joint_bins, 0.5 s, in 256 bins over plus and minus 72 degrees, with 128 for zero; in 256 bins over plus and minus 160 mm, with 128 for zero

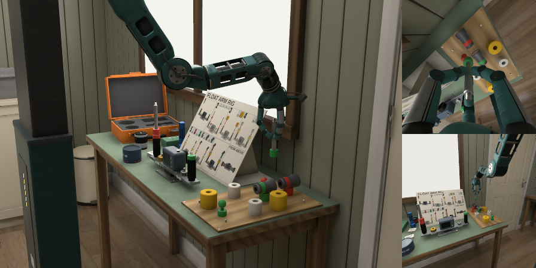R joints 13 25 74 23 -64 141, 587 -80 211, 5 -2 -100, -93 -37 -4, 9, tips 0 -14 152, 10 6 152, -11 6 152. Torso joints 836. Base. Camera -346 -1297 635, 46 85 -27, 88 -48 0

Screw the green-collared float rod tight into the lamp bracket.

118 110 160 137 105 110 0 128 128 128 128 128 128 128 128 128 128 128 128 128
